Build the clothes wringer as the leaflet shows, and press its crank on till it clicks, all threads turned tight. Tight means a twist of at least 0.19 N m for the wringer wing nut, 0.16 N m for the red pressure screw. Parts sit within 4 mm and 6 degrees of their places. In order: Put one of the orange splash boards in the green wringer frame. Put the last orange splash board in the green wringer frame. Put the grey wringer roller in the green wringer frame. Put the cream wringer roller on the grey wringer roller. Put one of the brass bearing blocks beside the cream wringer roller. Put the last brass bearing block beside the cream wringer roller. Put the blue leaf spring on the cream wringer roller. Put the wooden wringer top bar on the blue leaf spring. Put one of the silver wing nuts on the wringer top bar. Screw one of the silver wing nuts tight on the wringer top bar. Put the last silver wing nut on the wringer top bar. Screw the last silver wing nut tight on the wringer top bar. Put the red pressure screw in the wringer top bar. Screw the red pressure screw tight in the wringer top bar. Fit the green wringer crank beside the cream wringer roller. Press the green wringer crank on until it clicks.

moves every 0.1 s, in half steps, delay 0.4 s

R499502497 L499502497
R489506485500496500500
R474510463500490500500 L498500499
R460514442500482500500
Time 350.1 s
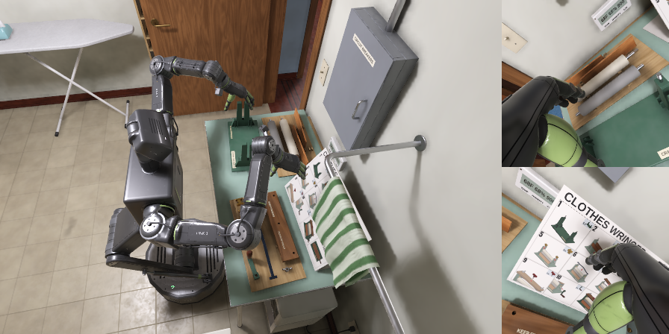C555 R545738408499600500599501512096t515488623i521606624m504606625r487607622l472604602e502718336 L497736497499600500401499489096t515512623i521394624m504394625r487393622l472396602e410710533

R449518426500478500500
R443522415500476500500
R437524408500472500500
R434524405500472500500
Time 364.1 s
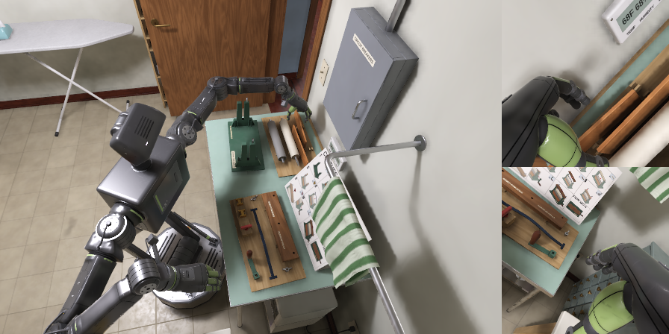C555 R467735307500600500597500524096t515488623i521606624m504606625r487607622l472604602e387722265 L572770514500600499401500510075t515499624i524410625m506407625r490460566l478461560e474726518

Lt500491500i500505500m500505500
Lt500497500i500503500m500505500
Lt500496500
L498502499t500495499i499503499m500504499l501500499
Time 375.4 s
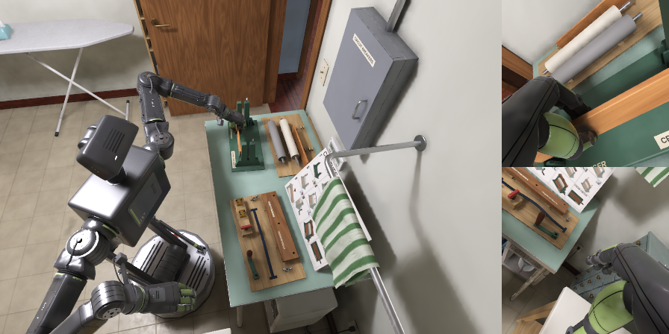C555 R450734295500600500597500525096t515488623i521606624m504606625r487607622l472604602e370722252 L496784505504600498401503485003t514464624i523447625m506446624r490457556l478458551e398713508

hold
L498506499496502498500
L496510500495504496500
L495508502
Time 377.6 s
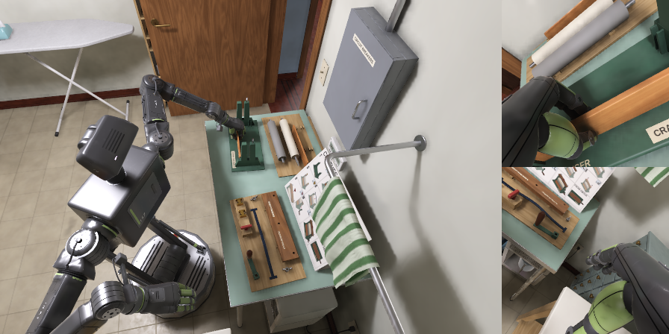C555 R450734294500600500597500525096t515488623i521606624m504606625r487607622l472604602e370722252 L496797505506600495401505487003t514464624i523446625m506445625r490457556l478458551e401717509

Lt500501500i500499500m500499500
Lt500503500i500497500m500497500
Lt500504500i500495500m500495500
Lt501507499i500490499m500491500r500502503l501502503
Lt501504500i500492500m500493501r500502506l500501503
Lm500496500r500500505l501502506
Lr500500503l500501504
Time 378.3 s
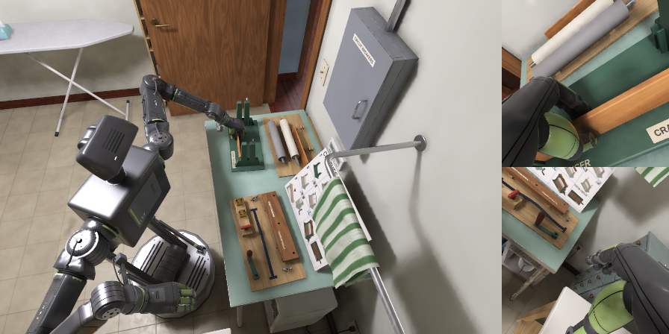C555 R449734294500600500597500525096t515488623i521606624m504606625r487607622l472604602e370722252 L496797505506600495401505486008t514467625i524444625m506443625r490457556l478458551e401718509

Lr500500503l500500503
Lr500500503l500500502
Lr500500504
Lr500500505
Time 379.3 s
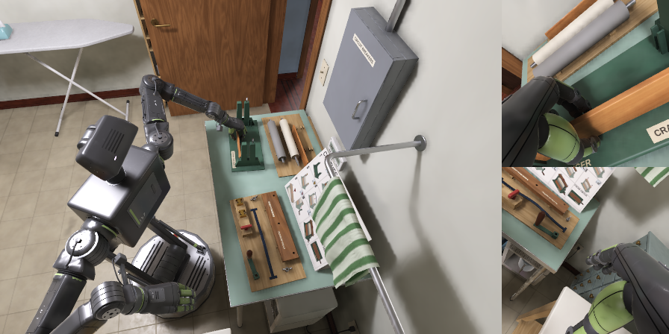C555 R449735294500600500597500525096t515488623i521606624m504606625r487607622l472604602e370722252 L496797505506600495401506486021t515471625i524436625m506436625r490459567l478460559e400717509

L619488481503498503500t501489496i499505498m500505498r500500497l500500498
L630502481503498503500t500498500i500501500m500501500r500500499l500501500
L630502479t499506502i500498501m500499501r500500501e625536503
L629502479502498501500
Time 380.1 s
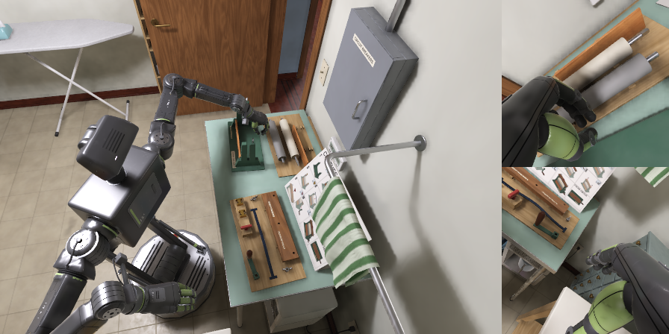C555 R450735295500600500597500525096t515488623i521606624m504606625r487607622l472604602e370722252 L528781500503600496401503486009t515464623i523439625m506439624r490460565l479461559e428719512

L609504483504498500500
L591504486504498500500
L569504490e567506444
L538502497
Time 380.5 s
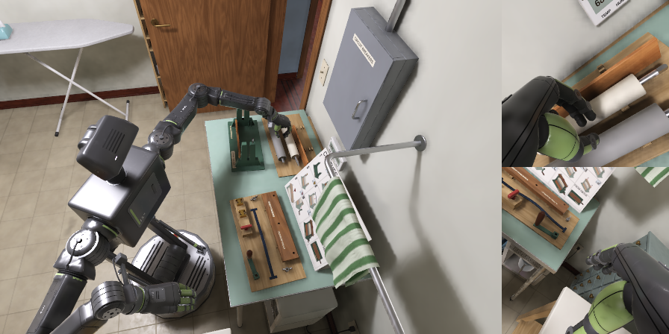C555 R450735294500600500597500525096t515488623i521606624m504606625r487607622l472604602e370722252 L555781495501600497401501484015t515468625i523438626m506438625r490460566l478461560e455727505

hold
L498500504
hold
L499506502
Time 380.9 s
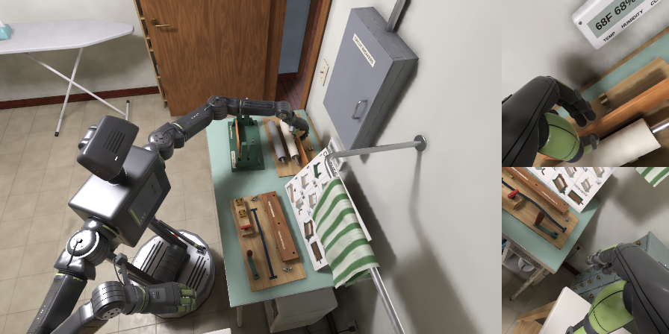C555 R450735294500600500597500525096t515488623i521606624m504606625r487607622l472604602e370722252 L573782492500600499401500483015t515468625i523438626m506438625r490460566l478461560e475731491

L500524500
L500544500502500501500
L500550500
L500544500
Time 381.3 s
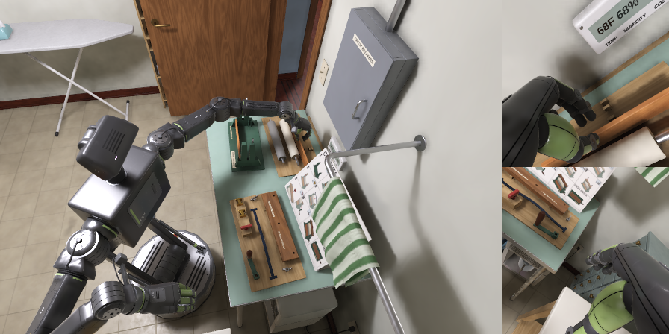C555 R450735294500600500597500525096t515488623i521606624m504606625r487607622l472604602e370722252 L577782492500600499401500483015t515468625i523438626m506438625r490460566l478461560e476731490

L500524500
hold
L498500499
Lt500494500i500506500m500505500
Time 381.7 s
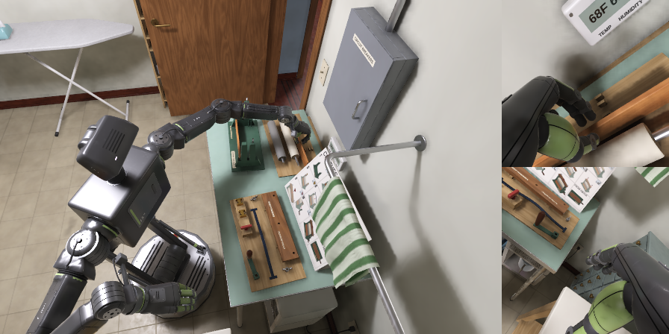C555 R450735294500600500597500525096t515488623i521606624m504606625r487607622l472604602e370722252 L577790492500600500401500483015t515468625i523438626m506438625r490460566l478461560e477733489

hold
Lt500494500i500506500m500505500
Lt500495500i500506500m500505500
Lt500498499i500502499m500501500
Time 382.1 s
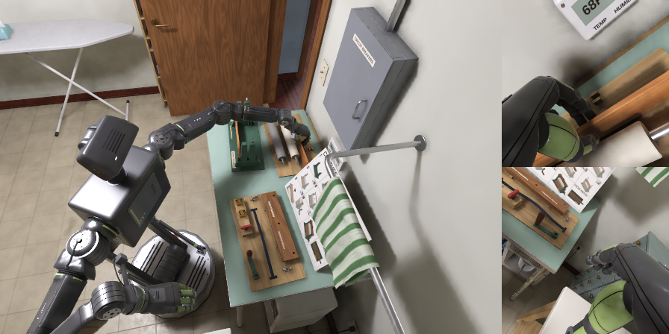C555 R450735294500600500597500525096t515488623i521606624m504606625r487607622l472604602e370722252 L577793492500600500401500483015t515468625i523438626m506438625r490460566l478461560e477734488

Lt501491497i499505498m500503498r500500499l500500499
Lt502483493i498507496m500506496r500500497l501500497
Lt503478491i498510496m499509495
Lt502480492r500500497l501499497
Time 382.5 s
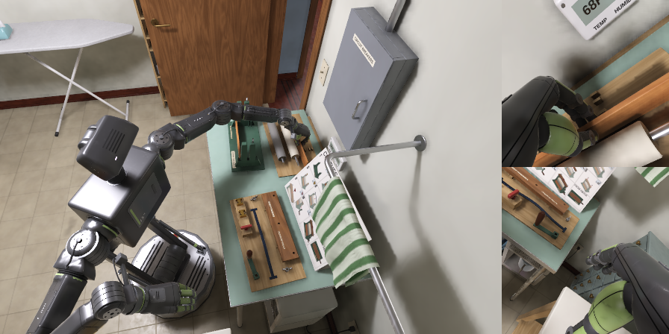C555 R450735294500600500597500525096t515488623i521606624m504606625r487607622l472604602e370722252 L577792492500600500401500483005t515464625i524444627m506444626r490460566l478461560e477734488

Li498511496r500500497l501499497
Lr500500497
Lr500500497l500500498
hold
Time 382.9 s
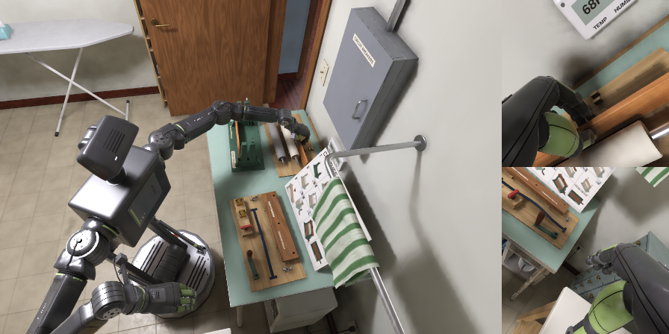C555 R450735294500600500597500525096t515488623i521606624m504606625r487607622l472604602e370722252 L577793492500600500401500483003t515462624i524444626m506444625r490460564l479461557e477734488

L498496499r500499497l500500498
L498478499
L497454501
L496432500r499499498l500499499
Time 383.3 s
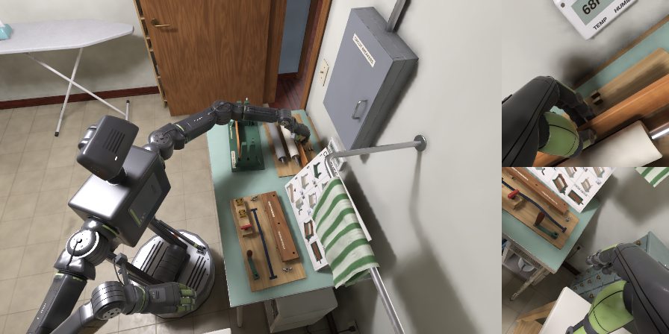C555 R450735294500600500597500525096t515488623i521606624m504606625r487607622l472604602e370722252 L577793492500600500401500483003t514462624i524444626m506444625r490460560l479460554e477734488

L484420502
L449434509500502500500
L410458516500506500500r500498499l500499499
L387480521498506499500
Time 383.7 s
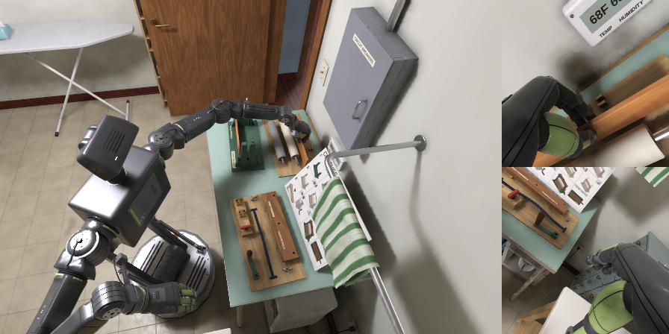C555 R450735294500600500597500525096t515488623i521606624m504606625r487607622l472604602e370722252 L577786492500600500401500483003t514462624i524444626m506444625r490459558l479460552e477733489

L378492520497506501500
L376496521497506501500
L379498518497506501500e385478540
L386500519499506502500e391484527
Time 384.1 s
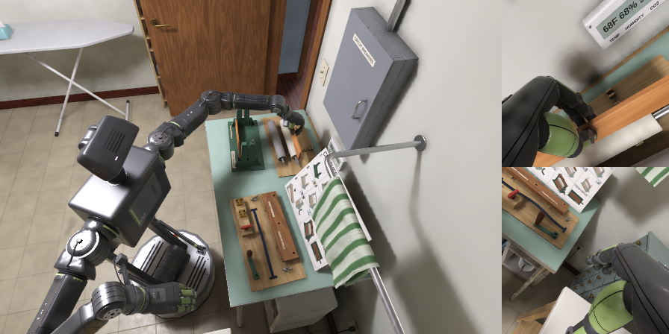C555 R450735294500600500597500525096t515488623i521606624m504606625r487607622l472604602e370722252 L564774494501600501401501485003t514462624i524444626m506444625r490458556l478459551e466728498

L398502515
L418514513499504502500
L440524509
L468518504
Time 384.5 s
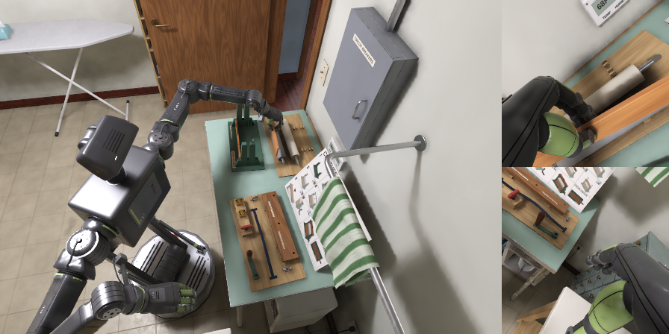C555 R450735294500600500597500525096t515488623i521606624m504606625r487607622l472604602e370722252 L538772499501600500401501489003t514462624i524444626m506444625r490457556l478458551e441723510

L490508502
L500502500499502502500
hold
hold
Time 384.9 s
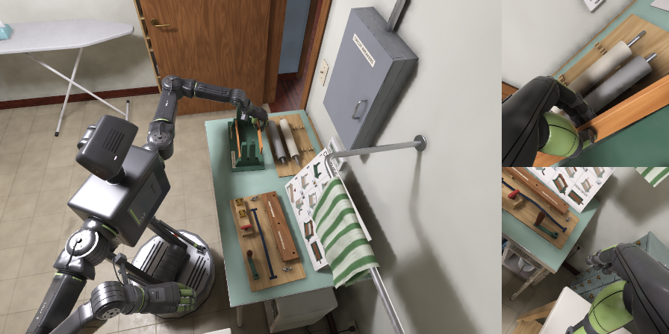C555 R449735294500600500597500525096t515488623i521606624m504606625r487607622l472604602e370722252 L522775502500600500400500491003t514462624i524445626m506444625r490457556l478458551e424720512

L487508499500496496500
L475514498501492492500
L468516497501494492500
L471514496
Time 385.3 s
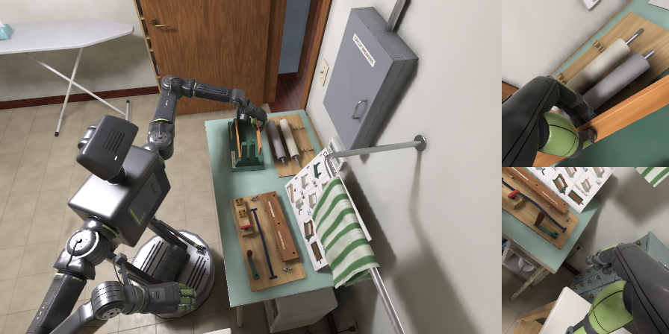C555 R450735294500600500597500525096t515488623i521606624m504606625r487607622l472604602e370722252 L522775502500600500400500492003t514462624i524445626m506444625r490457556l478458551e423720512

L482510497
hold
hold
hold
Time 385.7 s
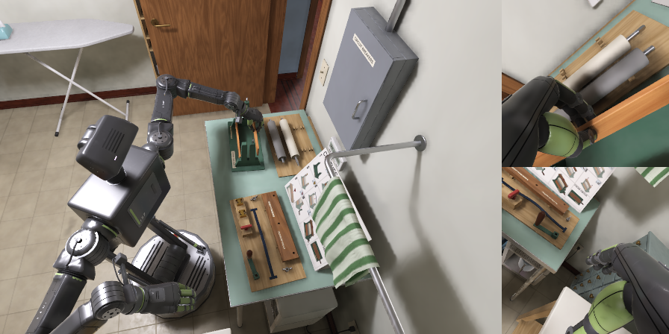C555 R449735294500600500597500525096t515488623i521606624m504606625r487607622l472604602e370722252 L517778501505600500401505489003t514462624i524445626m506444625r490457556l478458551e417719512

L497508501
L496516500502498501500
L496522500
L498526499t504481493i497512496
L498536499
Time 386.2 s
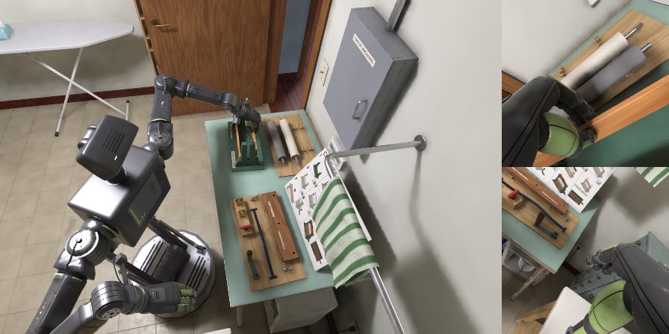C555 R450735294500600500597500525096t515488623i521606624m504606625r487607622l472604602e370722252 L516779501505600500401505489003t514462624i524445626m506444625r490457556l478458551e415719512

L498544499
L500544500e513510501
L500534500e508514501
L499520502e502506501
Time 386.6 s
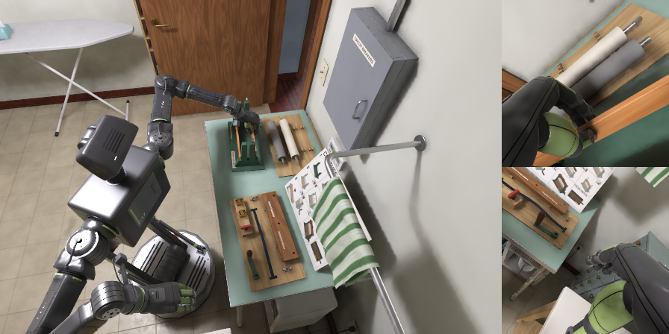C555 R449735294500600500597500525096t515488623i521606624m504606625r487607622l472604602e370722252 L515783501504600501401504488003t514462624i524445626m506444625r490457556l478458551e415719512

hold
hold
hold
Lt502485495i499508496m500507497
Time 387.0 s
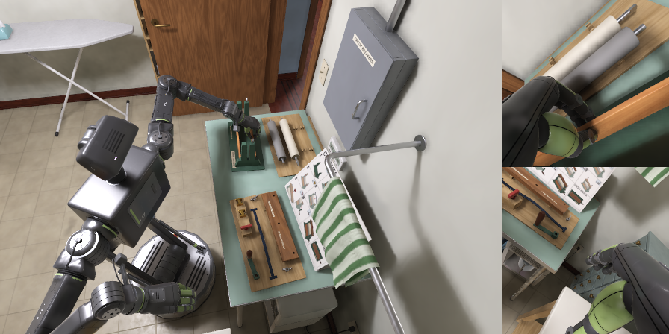C555 R450735294500600500597500525096t515488623i521606624m504606625r487607622l472604602e370722252 L515791501504600501401504488003t515462624i523445626m505444625r490457556l478458551e417720512

Lt501495499i500503499m500502499
Lt500501500i500499500m500499500
Lt500503500i499497500m500497500
Lt500505500i500495500m500495500
L501502498t501508500i500490500m500491500r500502504l500501504
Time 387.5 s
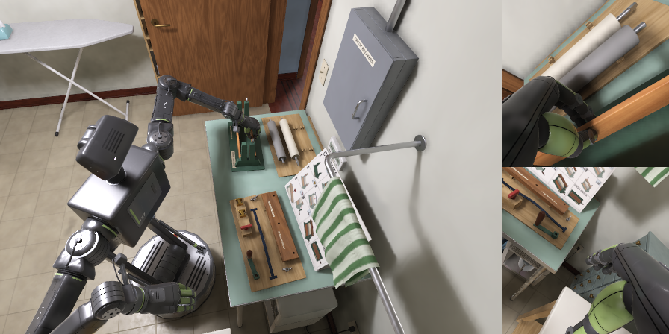C555 R449735294500600500597500525096t515488623i521606624m504606625r487607622l472604602e370722252 L515792501504600501401504488003t515462624i523445626m506444625r490457556l478458551e417720512

Lt501506500i500493500m500495500r500501504l500501503
Li500497499r500502507l501502506
Ll500501503
Lr500500503l500500503
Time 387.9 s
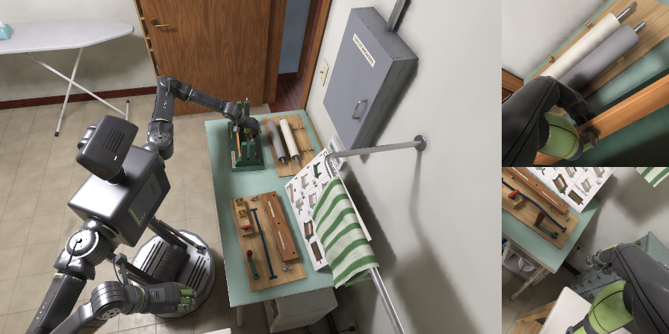C555 R450735294500600500597500525096t515488623i521606624m504606625r487607622l472604602e370722252 L515792502504600501401504488012t514467625i523440626m506439625r490457556l478458551e417720512

Lm501500500r500500502l500500502
Lt500499500r500500502
Lr500500502
L500496500t500506500i500493500m500494500l501500501
